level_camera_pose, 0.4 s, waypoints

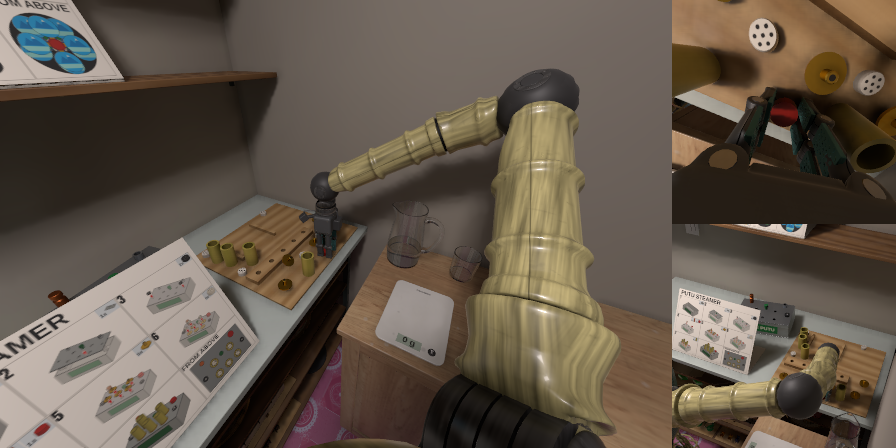R -31 539 644, 0 100 -1, 31 1 95, 31. Base. Camera 570, 0 56 83, 100 0 0
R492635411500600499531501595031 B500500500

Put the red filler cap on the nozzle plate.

R492621411500600499531501595022
